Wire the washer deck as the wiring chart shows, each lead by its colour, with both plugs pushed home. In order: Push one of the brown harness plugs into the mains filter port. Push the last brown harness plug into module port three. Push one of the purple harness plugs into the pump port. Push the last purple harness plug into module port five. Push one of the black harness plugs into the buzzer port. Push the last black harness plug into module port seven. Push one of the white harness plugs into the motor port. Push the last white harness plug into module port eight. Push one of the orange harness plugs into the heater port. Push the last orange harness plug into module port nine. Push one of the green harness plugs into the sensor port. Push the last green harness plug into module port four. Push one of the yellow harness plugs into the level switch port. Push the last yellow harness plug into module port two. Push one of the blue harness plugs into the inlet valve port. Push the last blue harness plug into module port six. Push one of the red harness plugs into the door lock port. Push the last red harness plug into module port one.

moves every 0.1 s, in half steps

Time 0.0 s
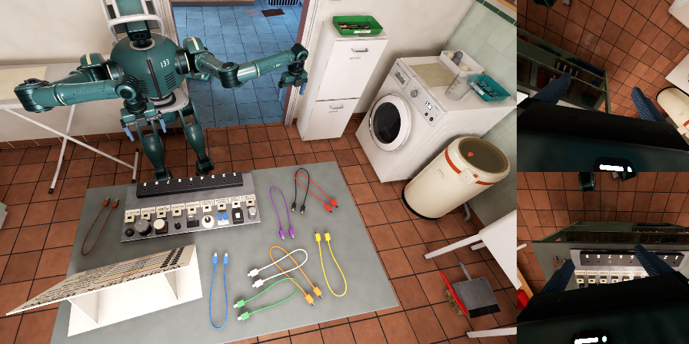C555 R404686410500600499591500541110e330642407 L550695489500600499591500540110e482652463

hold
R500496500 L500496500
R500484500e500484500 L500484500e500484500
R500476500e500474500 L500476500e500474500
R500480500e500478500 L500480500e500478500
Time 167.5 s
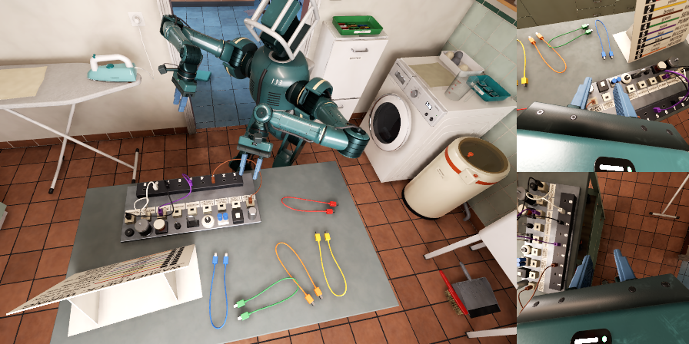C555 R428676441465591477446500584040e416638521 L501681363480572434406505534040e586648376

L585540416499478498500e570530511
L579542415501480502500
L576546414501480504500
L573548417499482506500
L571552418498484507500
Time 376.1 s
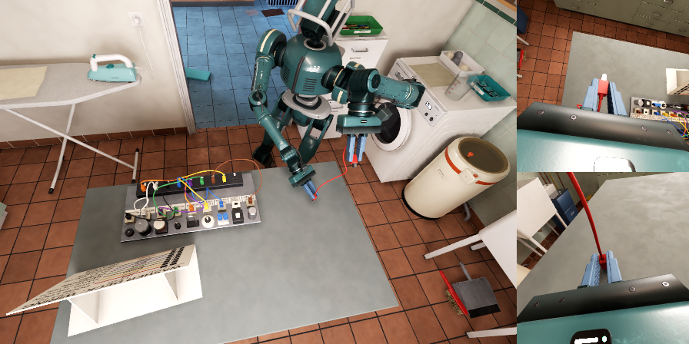C555 R575736374556547431423499437013e512694477 L578643355505582443400500491017e636631418

hold
hold
hold
hold
hold
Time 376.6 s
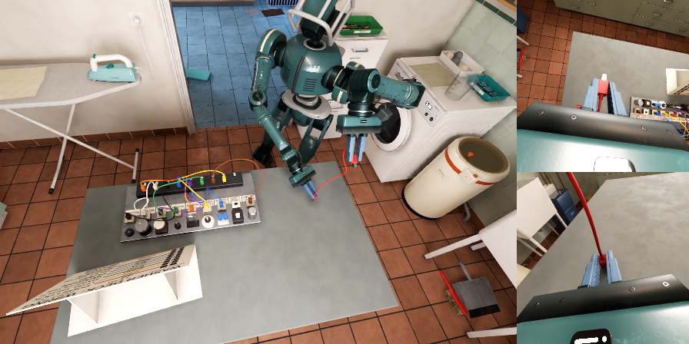C555 R575736374556547431423499437013e512694477 L578643355505582443400500491017e636631418

R500484500 L500486500498498501500
R500464500 L500470500
R500440500 L501450502494496499500
R497424502 L501438502493494498500
R480420503502502499500 L495436506494494499500
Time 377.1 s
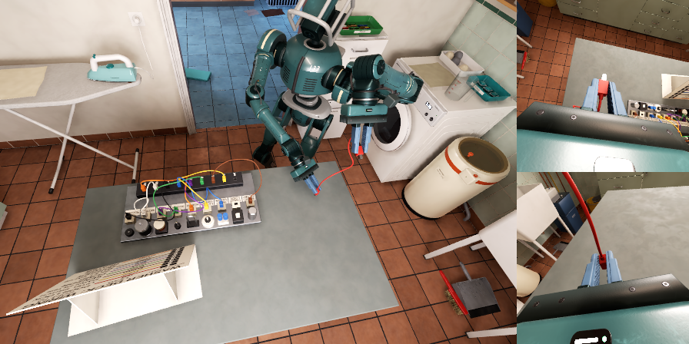C555 R575722374555547431422499437013e508685475 L578632355508580440401500488017e632627419

R458424504506508498500 L483446515494498499500
R429434508508514497500 L467464526
R403444514509518498500 L455476533
R391450520510518497500 L444480536498500501500
R390454529509518496500 L440480534
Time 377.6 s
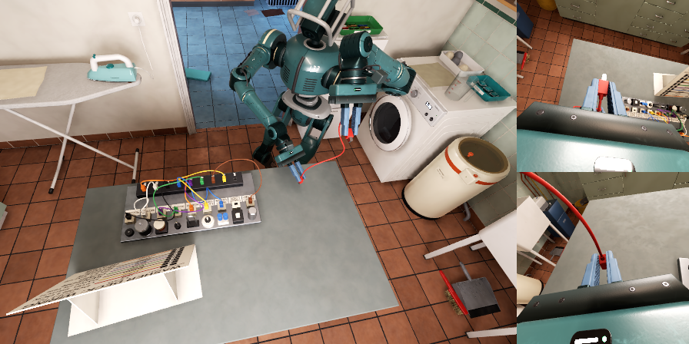C555 R552705377546551427414505449013e490668480 L567623363508578438401500487017e623621422

R391460538506516495500 L438478533500502503500
R391468545504514499500 L434476531501500504500
R392472552503512500500 L431474528502498506500
R394476555500512500500 L430474529504500505500
R390480553498514501500 L429478532
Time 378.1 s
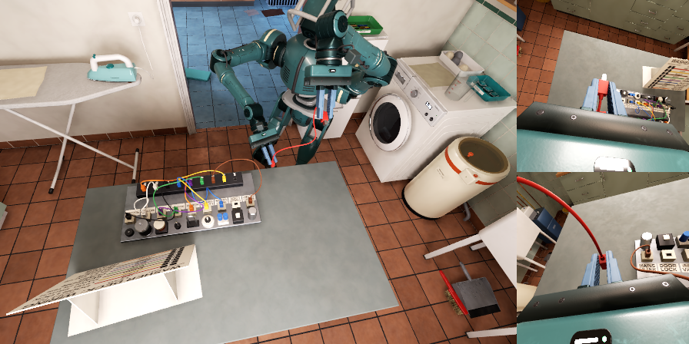C555 R523697391536551422408507461013e468659496 L549617371505580440401496487017e607616427

R388480547497516502500 L432482535501502502500
R384480538495520504500 L434488541500504500500
R383480526494522505500 L438496548500508497500
R390488516495522506500e471498551 L445510547501510494500
R406504507495520506500e480506534 L456526542501510494500
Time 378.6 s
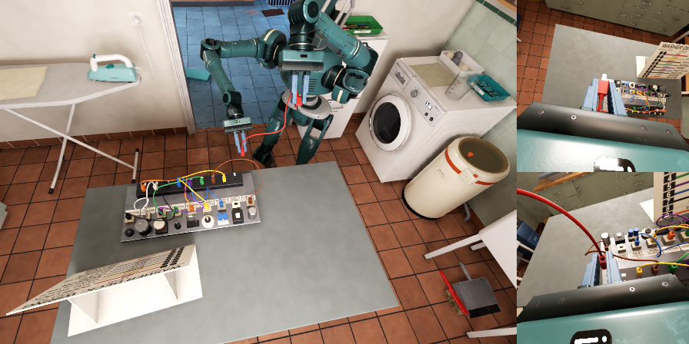C555 R492692399519548415402502479013e456657514 L533616383503580440400499493017e592614433

R440536502495514504500e487526517 L473550527e515498494
R472566498498508501500e492546503 L489572513500502500500e534504482
R492582499e496558498 L498584504e538514470
R499586498e499564496 L500590500e520510480
R501582494e504562492 L501584494e524524468
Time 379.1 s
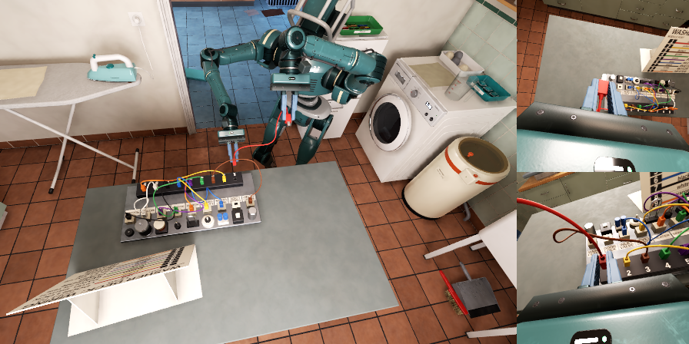C555 R486711399514548413401500484013e454669516 L530637386504579439400500494017e599616429

R502572489e509554486 L502570489
R505548474498500501500e515530477 L505548474
R508528464e522516462 L507528462
R505512466 L507512465
R504508475 L505506474
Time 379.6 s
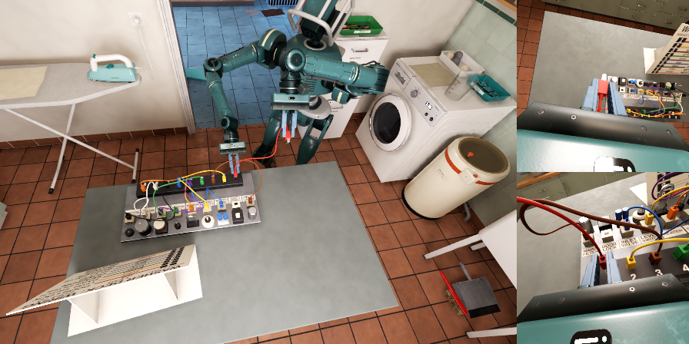C555 R488721392514547413401500484013e458677509 L532647378503580440400500495017e602621422

L502502486
R500498497
hold
hold
hold
R498514501
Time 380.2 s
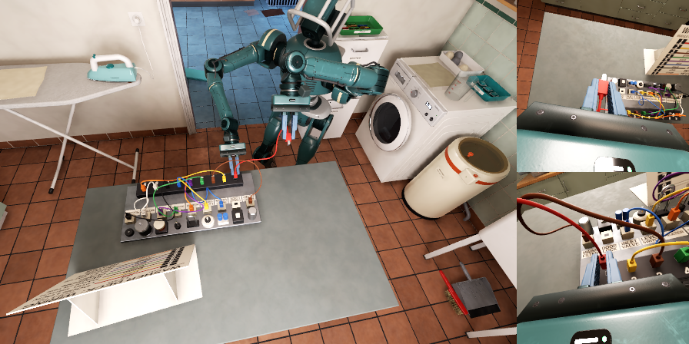C555 R488721391514547413401500484013e459676508 L532647377503580440400500495017e602622422

R498526504500498500500
R500526503
R498518501
R500516500
R500522500
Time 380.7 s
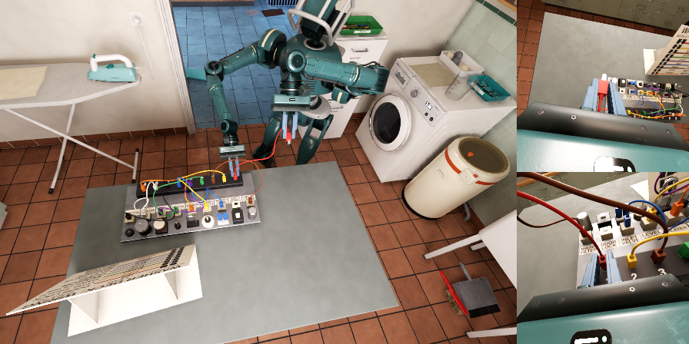C555 R487725391515546413401499483013e459680508 L532646378503580440400499495017e602622422

R500524500
R500524500504500499500 L498502497
hold
hold
R499510498
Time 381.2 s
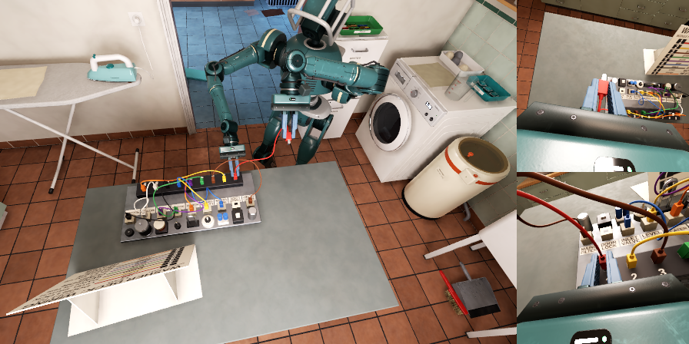C555 R487725391515545412401499483013e459681509 L532646378503580440400499495017e602622422

R499498498
R500494500
R500494503
R500500503
R501506502
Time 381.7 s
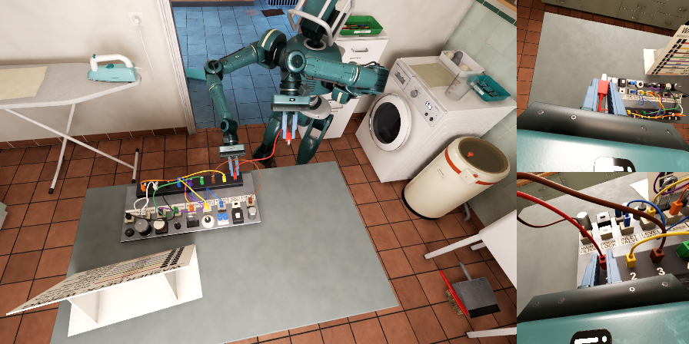C555 R487725392515547413401500483013e459679509 L532646378503580440400500495017e602622422

R500512500
R500512500
R500510500
hold
hold
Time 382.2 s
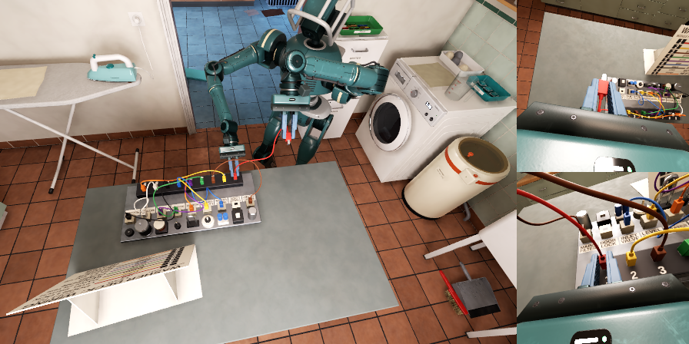C555 R487726392515547413401500483013e459681509 L532646378503580440400499495017e602622422

R500516500
R500524500
R500530500
R500534500
R500534500
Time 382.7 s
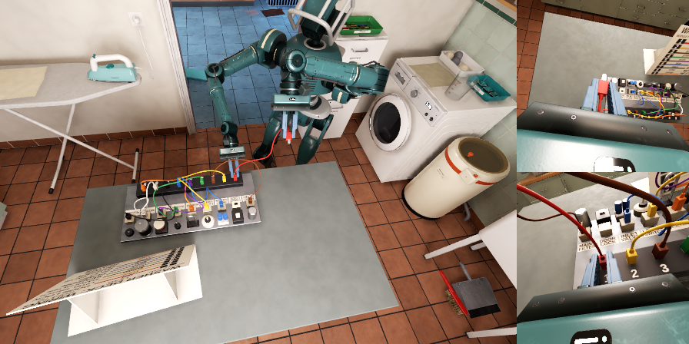C555 R487728392515545412401500483013e459684509 L532646378503580440400499495017e602622422

hold
hold
R500526500508500501500e505484486
R500526500513500501500
R500526500513500501500
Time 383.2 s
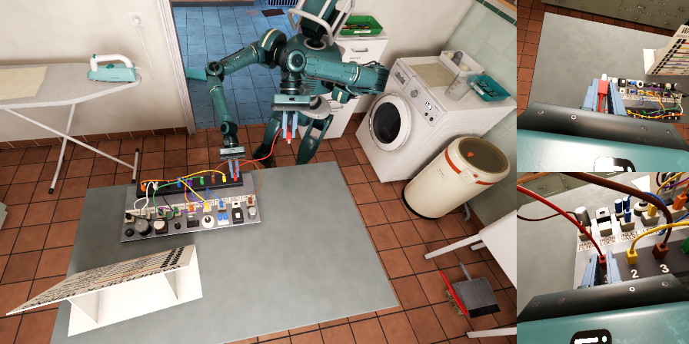C555 R487728392515548413402500483013e459681508 L532646378503580440400499495017e602622422

R500526500511500502500
R500526500504500499500
R501524502496502498500
R501524502492502499500
R500524500493500498500
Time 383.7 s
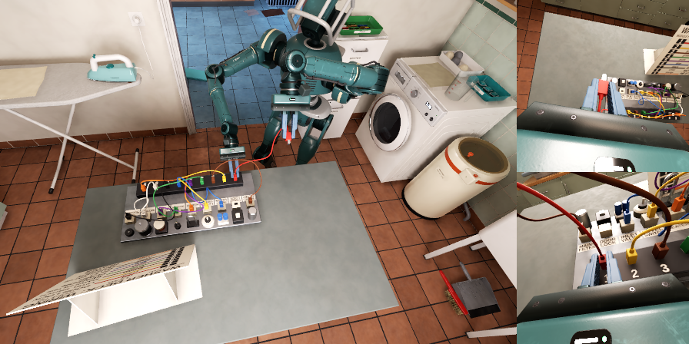C555 R487728392515543411401499483013e459685510 L532646378503580440400499495017e602622422

hold
R500524500507500500500
R500524500511500502500
R500524500511500502500
hold
